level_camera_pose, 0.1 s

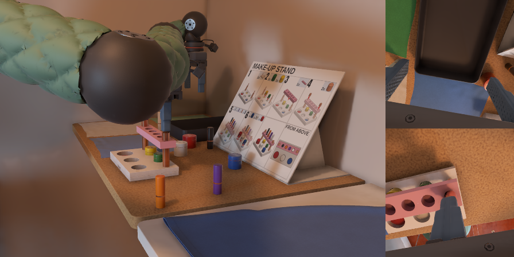R -66 226 1039, 0 100 0, 39 0 -92, 0. L 5 180 1470, 0 100 0, 39 0 -92, 110. Base. Camera 354, 0 22 98, 100 0 0
R483556510500600500539500408000 L501545617500600500539500408110 B500500500

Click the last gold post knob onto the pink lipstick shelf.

R483557510500600500539500408001 L502545617500600500539500408110
